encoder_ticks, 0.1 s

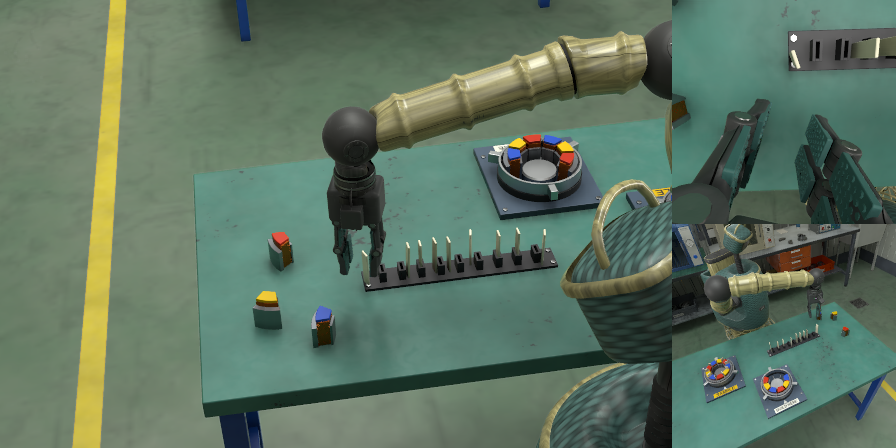R joints 135 23 64 102 129 79 109, 655 22 116, -1 -1 -100, -70 -72 1, 35. Torso joints 404. Base. Camera -492 737 1234, 68 -40 -61, -54 -84 -6
3579,2309,2771,3210,3518,2944,3294,35,404,0,0,2048

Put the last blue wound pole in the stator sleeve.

3562,2257,2792,3186,3524,2930,3311,35,403,0,0,2048
